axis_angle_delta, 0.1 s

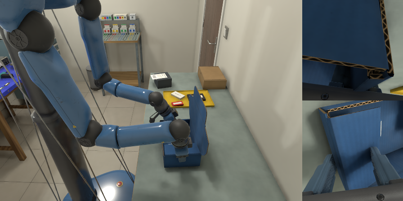R 497 -113 76, 9 39 -92, -15 92 37, 59. L 493 111 25, 52 7 -85, -12 99 0, 14. Base. Camera 440 -715 745, -9 83 -55, 100 8 -3

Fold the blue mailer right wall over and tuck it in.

right position: 0.3 0.3 -0.6; rotation: -0.99 0.06 -0.12 8.4
left position: 0.2 0.2 -1.1; rotation: 0.26 -0.95 0.18 1.4; gripper: 1.2
base: 0.0 0.0 0.0
